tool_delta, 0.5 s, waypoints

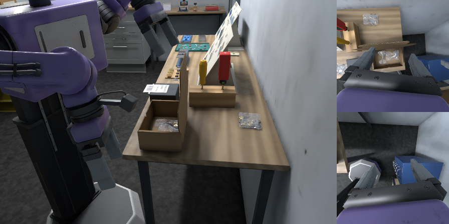R -136 359 394, 22 97 -11, 4 -13 -99, 94. L -13 206 735, 44 88 -19, -41 1 -91, 94. Base. Camera 530, -2 51 86, 100 5 0

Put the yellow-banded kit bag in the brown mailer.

R501500500500500500500 L583425566512492422500 B500500499
